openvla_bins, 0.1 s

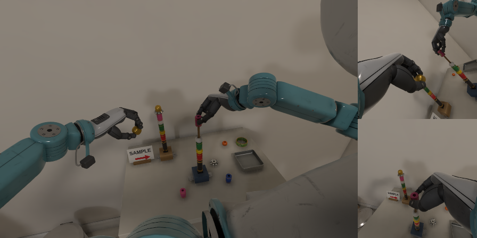R 70 -1 606, -61 69 39, -8 -54 84, 8, tips 15 31 124, 16 64 125, 7 44 63. L -137 34 560, 47 37 80, -45 88 -14, 18, tips 16 -30 124, 24 -62 125, 6 -63 125. Base. Camera 635, -9 -83 -55

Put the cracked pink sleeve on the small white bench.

139 122 123 128 128 128 0 128 128 128 128 128 128 128 128 128 128 128 128 128 128 128 7 128 128 128 128 128 128 128 128 128 128 128 128
